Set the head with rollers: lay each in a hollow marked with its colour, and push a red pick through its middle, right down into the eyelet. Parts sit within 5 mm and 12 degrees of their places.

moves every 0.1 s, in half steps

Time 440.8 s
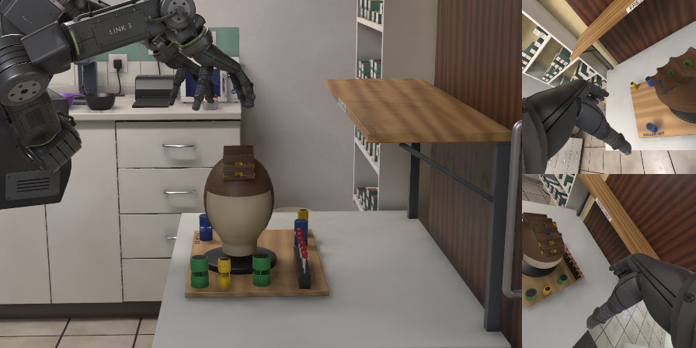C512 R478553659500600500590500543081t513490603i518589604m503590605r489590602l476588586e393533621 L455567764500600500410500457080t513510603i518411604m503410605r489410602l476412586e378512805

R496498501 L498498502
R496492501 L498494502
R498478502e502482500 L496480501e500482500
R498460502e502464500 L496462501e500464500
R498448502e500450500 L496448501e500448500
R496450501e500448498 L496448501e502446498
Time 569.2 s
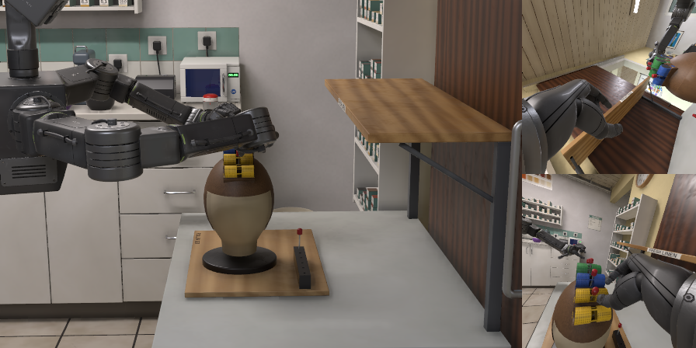C512 R490583702468570563547454575012t513522605i513557606m505537562r492534555l482533550e435566613 L481591805572535440497587549021t512484605i512438605m506463562r492466556l482467550e384565847

R590554484492500504500e560538554
R592586504484498506500e570556572
R584612530476498510500e580556590
R574624552468496514500e580546606
R564628574462496518500e582530624
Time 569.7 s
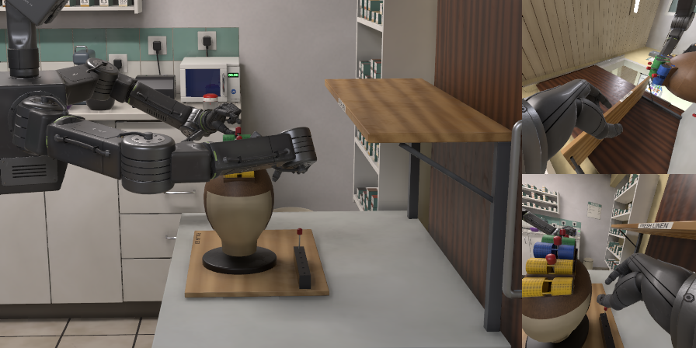C512 R508599703463575554548465581012t513522605i513557606m505537562r492534555l482533550e449575627 L481591805572535440497587549021t512484605i512438605m506463562r492466556l482467550e384564847

R554622590460496518500
R546610602460496516500
R538598604462496514500
R528580592468496512500
R518564574474498508500
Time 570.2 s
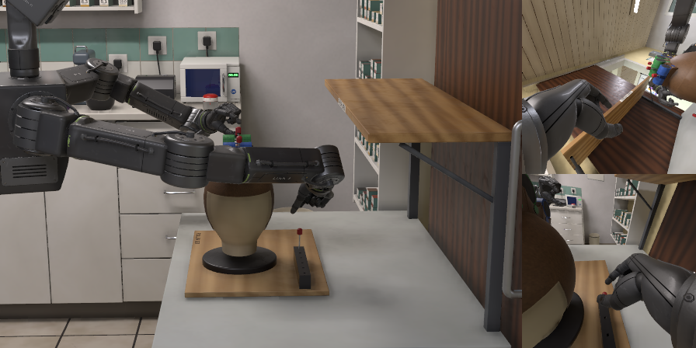C512 R518621721451581533547493588012t513522605i513557606m505537562r492534555l482533550e462579656 L481591805572535440497587549021t512484605i512438605m506463562r492466556l482467550e384564847

R508544548484498504500
R502528526
R498514508496500500500
hold
hold
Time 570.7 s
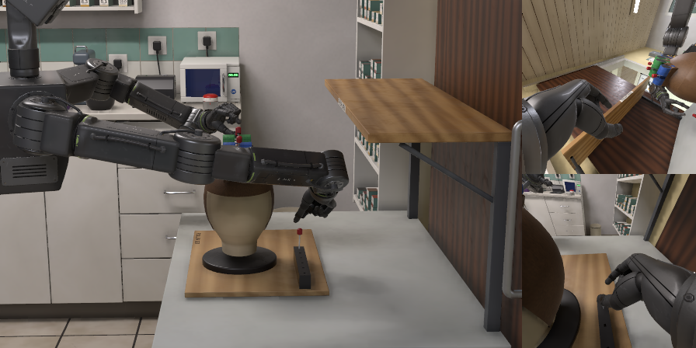C512 R519628727449582527547500589012t513522605i513557606m505537562r492534555l482533550e464581668 L481591805572535440497587548021t512484605i512438605m506463562r492466556l482467550e384564847

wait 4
R496496498
hold
hold
hold
R496506498
R496516498
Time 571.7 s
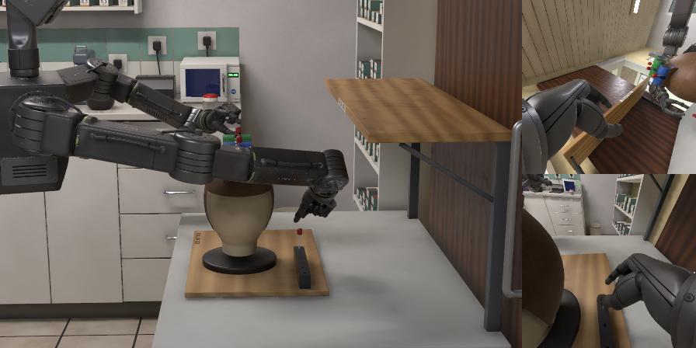C512 R519627727449582527547500588012t513522605i513557606m505537562r492534555l482533550e464581668 L481591805572535440497587548021t512484605i512438605m506463562r492466556l482467550e384564847

R496530498
R496536498
R496534498
R496526500
hold
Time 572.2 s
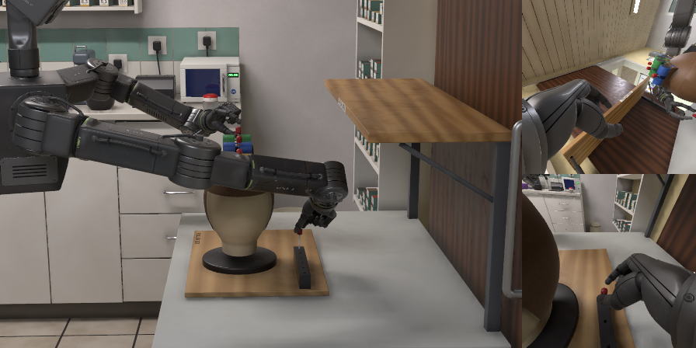C512 R519634727449582527547500588012t513522605i513557606m505537562r492534555l482533550e463584672 L481591805572535440497587548021t512484605i512438605m506463562r492466556l482467550e384564847

R494506500
hold
hold
hold
R496500496t500506500i500494500
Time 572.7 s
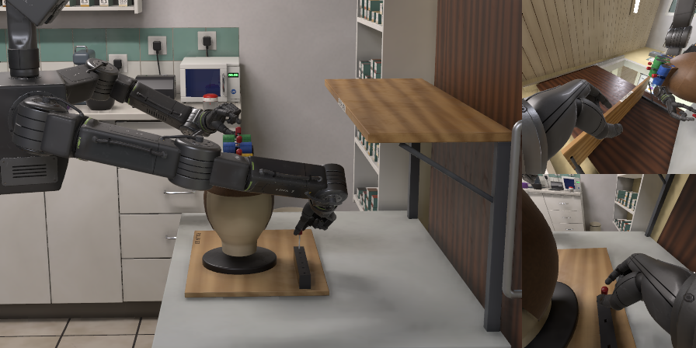C512 R519635727449582527547500588012t513522605i513557606m505537562r492534555l482533550e463584672 L481591805572535440497587548021t512484605i512438605m506463562r492466556l482467550e384564847

hold
R496502498t500506500i500494500
Rt500503499i500496499
Rt500504499i501495499m500500499r500500499l500500499
R494498498t500505499m500500498r500500498l500500498
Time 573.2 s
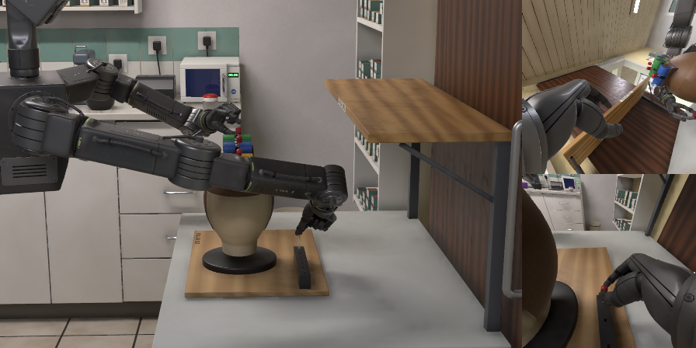C512 R519635727449582527547500588003t513528605i513550606m505537562r492534555l482533549e463585673 L481591805572535440497587548021t512484605i512438605m506463562r492466556l482467550e384564847

R494490498m500500497
R494480496r500500498
R494460494502502500500
R494442486504504502500
R490424466510510504500e498468420
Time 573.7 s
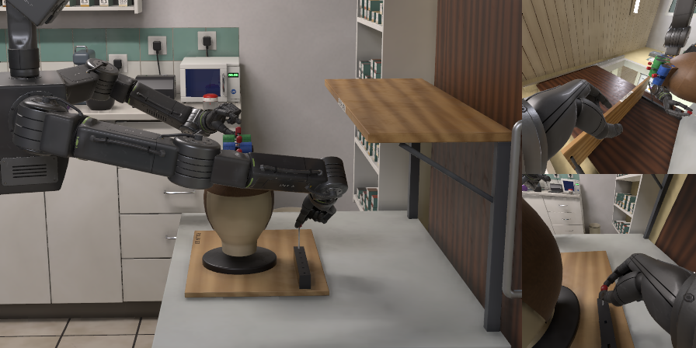C512 R519629726449581528548500588002t512529605i513550606m505537559r492534553l482533548e463583668 L481591805572535440497587548021t512484605i512438605m506463562r492466556l482467550e384564847

R486412442520518508500e486470388
R478406412530528514500e464474352
R468402390540536518500e442492334
R458398376546542522500e420510330
R450396372548546522500e400518336
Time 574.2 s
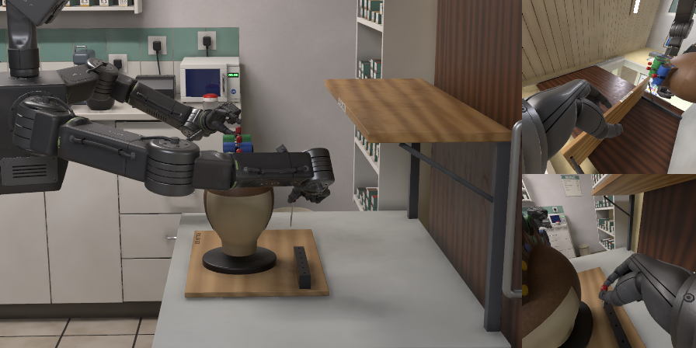C512 R514610708451567556566487574002t512529605i513550606m505537559r492534553l482533548e456579639 L481591805572535440497587548021t512484605i512438605m506463562r492466556l482467550e384564847

R444394372548546522500e384520350
R436392376548548522500e374512364
R428392384550546524500e364500378
R424396394548544522500e360476392
R430416424538536518500t501504499l501500499e386472422
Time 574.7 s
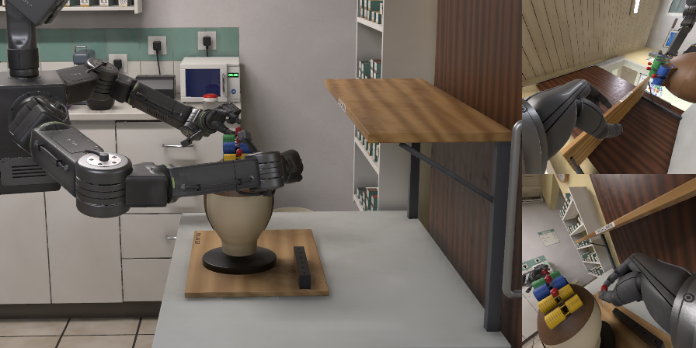C512 R502588686467536587588479542002t512529605i513550606m505537559r492534553l482533548e430580611 L481591805572535440497587548021t512484605i512438605m506463562r492466556l482467550e384564847

R442440456528524514500e416480450
R452460480520516510500
R458470488516512508500
R460474488514512506500e448528484
R452478496514514506500e442548488
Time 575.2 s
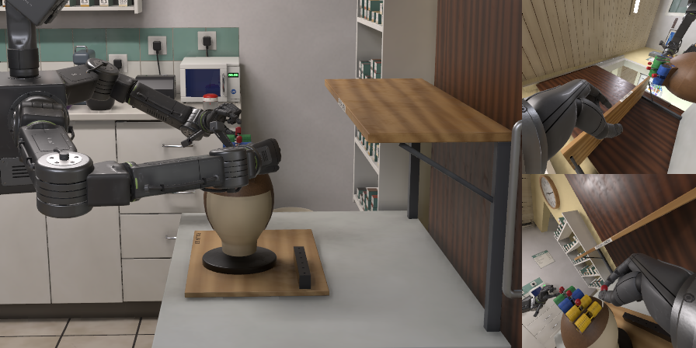C512 R493580682476523594594480528002t513529605i513550606m505537559r492534552l483533547e415578603 L481591805572535440497587548021t512484605i512438605m506463562r492466556l482467550e384564847

R444484508514514506500e442562494
R448492516512510504500e452554498
R464500518508506502500e472540502
R480504516e490522504
Re498510502
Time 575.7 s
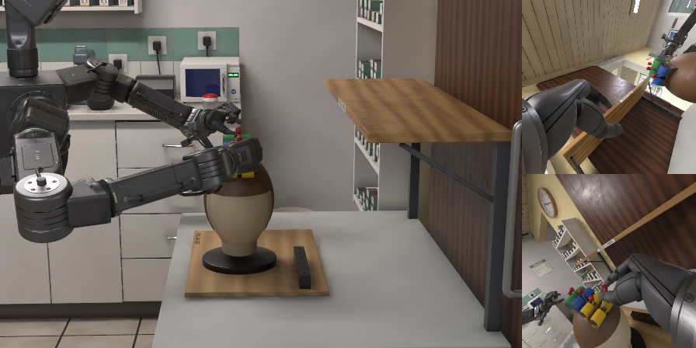C512 R486579685482516597596481521002t513529605i513550606m505537559r492534552l483533547e407588602 L481591805572535440497587549021t512484605i512438605m506463562r492466556l482467550e384564847

hold
R496498500
hold
hold
R498508498508502498500e496532510
R498516496514502498500e490562520
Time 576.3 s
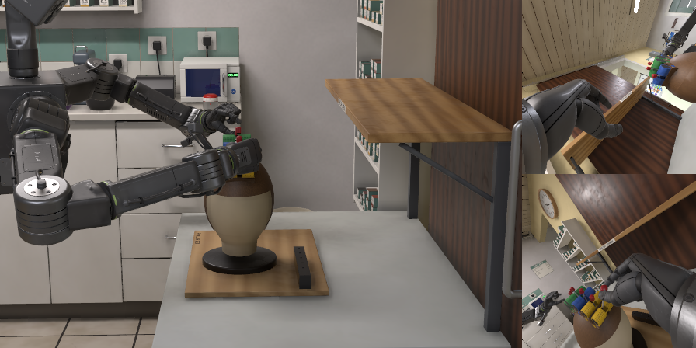C512 R486580685482514597596480521002t513529605i513550606m505537559r492534552l483533547e407589602 L481591805572535440497587549021t512484605i512438605m506463562r492466556l482467550e384564847

R498520496520504498500e488578528
R498520500518502498500e490572528
R496520508512502498500e496554524
R496520518e500540520
R496520524e504532518
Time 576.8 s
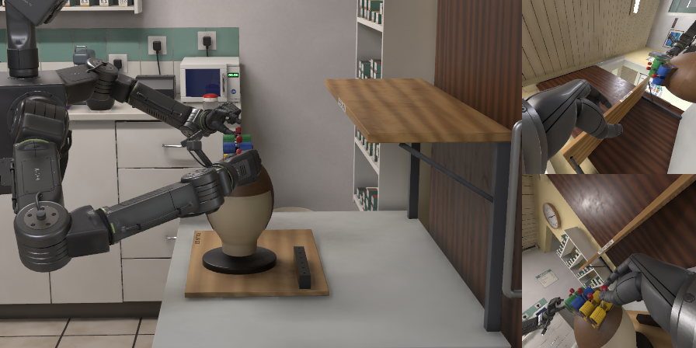C512 R486584686483506598596478517002t513529605i513550606m505537559r492534552l483533547e405602607 L481591805572535440497587549021t512484605i512438605m506463562r492466556l482467550e384564847

R496520528e506526516
R496516524498500500500e508518512
R498510520494500500500e508506506
R498500514488500500500e512480492
R498494514482500498500
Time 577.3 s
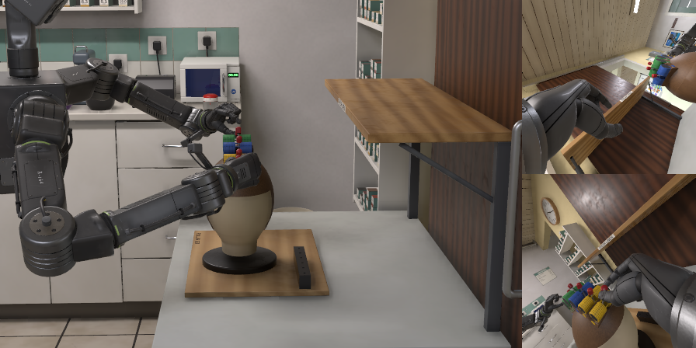C512 R486587691483509598596478518002t513529605i513550606m505537559r492534552l483533547e406605609 L481591805572535440497587549021t512484605i512438605m506463562r492466556l482467550e384564847

R496502516484500498500
R496512524
R494524528
R496528532
R496524526
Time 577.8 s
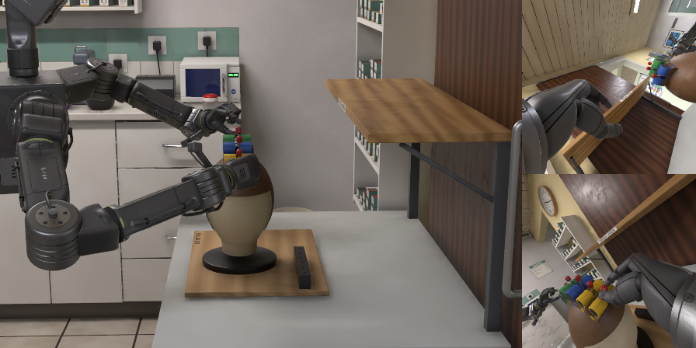C512 R485590696483515598596479520002t513529605i513550606m505537559r492534552l483533547e408602608 L481591805572535440497587549021t512484605i512438605m506463562r492466556l482467550e384564847

R496518520
hold
R496504506
hold
R498500500
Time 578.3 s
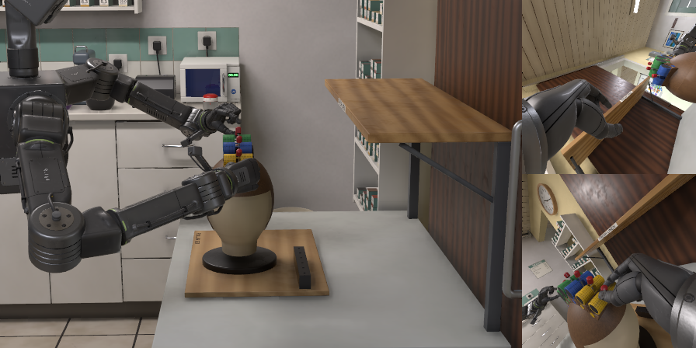C512 R485592698483515598596479519002t513529605i513550606m505537559r492534552l483533547e409603609 L481591805572535440497587549021t512484605i512438605m506463562r492466556l482467550e384564847

hold
hold
hold
hold
R498500502
hold
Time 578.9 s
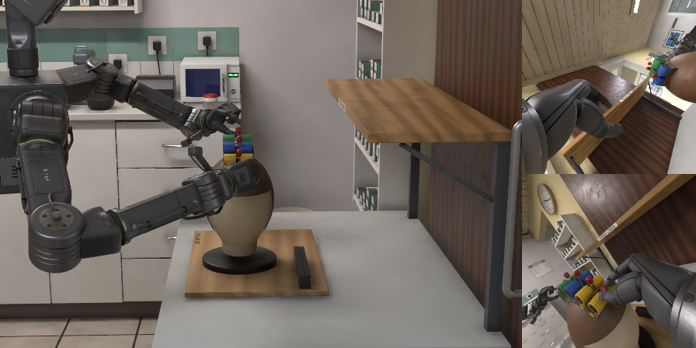C512 R485592698483515598596479519002t513529605i513550606m505537559r492534552l483533547e409603609 L481591805572535440497587549021t512484605i512438605m506463562r492466556l482467550e384564847

hold
hold
Rt501503499i500497499
R498500502t500501500i500499500
Rt500499500i500501500
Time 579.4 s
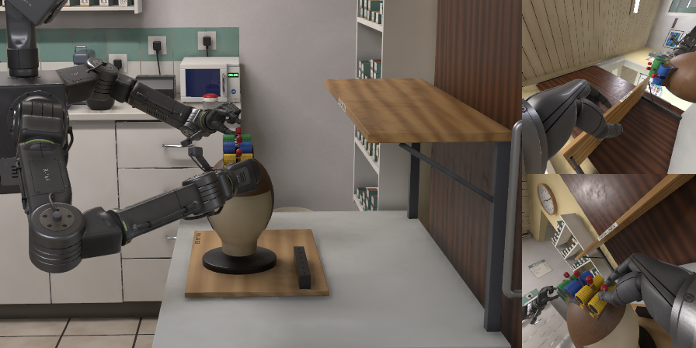C512 R485592698483515598596479520003t513528605i513551606m505537559r492534552l483533547e409603609 L481591805572535440497587549021t512484605i512438605m506463562r492466556l482467550e384564847

Rt500499500i500502500
Rt500498500i500502500
Rt500497500i500503500
Rt500494500i500505500m500500501
Rm500500502r500500502l500500501
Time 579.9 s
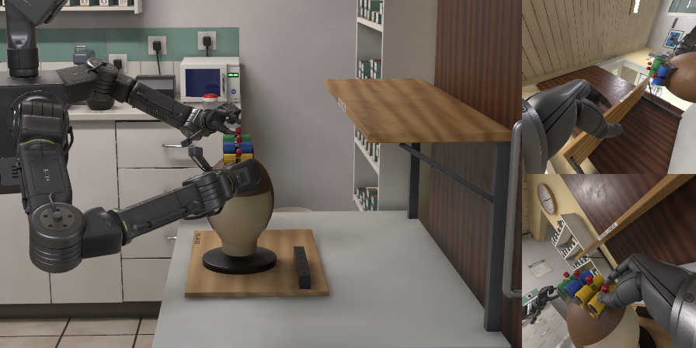C512 R485593698483515598596479520010t513524605i513555606m505537560r492534553l483533547e409603609 L481591805572535440497587549021t512484605i512438605m506463562r492466556l482467550e384564847

Ri499503500
Rm500500502l500500501
R498498498r499500501l500500502
R498494494t500494500i500506500
R498488488t500491500i500509500r500500501
R496476476
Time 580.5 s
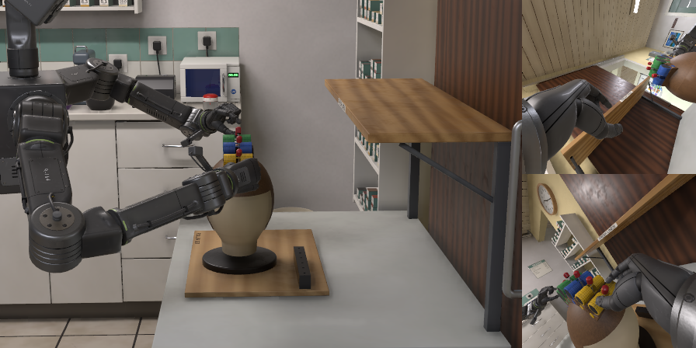C512 R485592698483515598596479519020t513517605i513562606m505537562r491534555l482533550e409603609 L481591805572535440497587549021t512484605i512438605m506463562r492466556l482467550e384564847

R494464460
R488448442
R484434426
R476422412
R472416406
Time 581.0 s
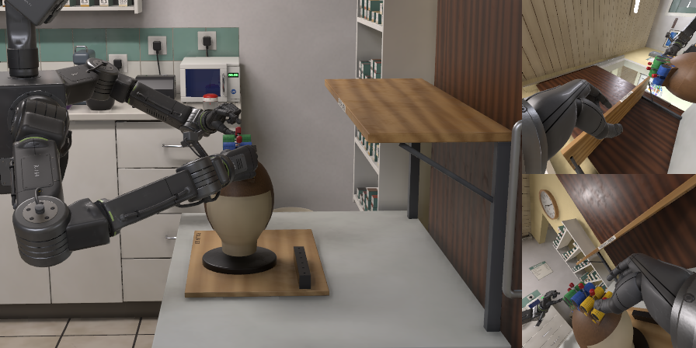C512 R484582686484515598596479519026t513513605i513566606m505537562r492534555l482533550e404599606 L481591805572535440497587548021t512484605i512438605m506463562r492466556l482467550e384564847

R470420410e462484486
R474430420
R480446440
R486462458
R490478476
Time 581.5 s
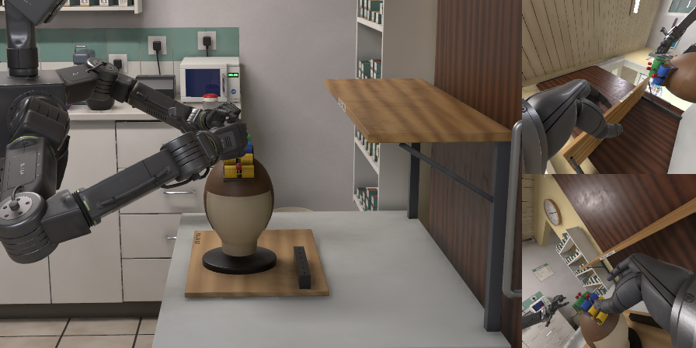C512 R479569671484515598596479519026t513513605i513566606m505537562r492534555l482533550e398597604 L481591805572535440497587549021t512484605i512438605m506463562r492466556l482467550e384564847

hold
hold
hold
hold
hold
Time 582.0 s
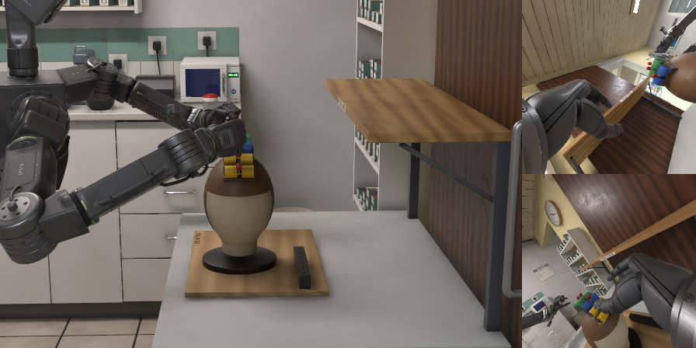C512 R479568670483515598596479520026t513513605i513566606m505537562r492534555l482533550e398597604 L481591805572535440497587549021t512484605i512438605m506463562r492466556l482467550e384564847

hold
hold
hold
hold
hold
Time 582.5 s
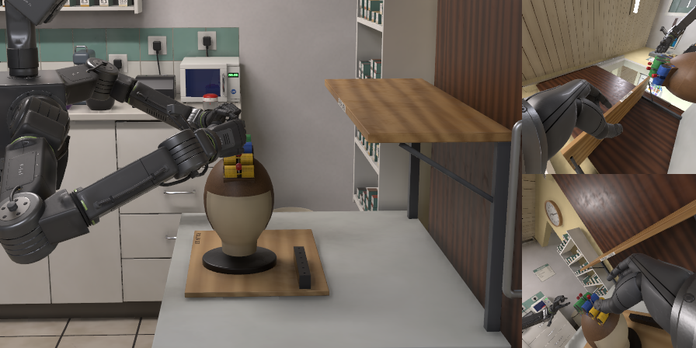C512 R479568670483515598596479519026t513513605i513566606m505537562r492534555l482533550e398597604 L481591805572535440497587549021t512484605i512438605m506463562r492466556l482467550e384564847

done
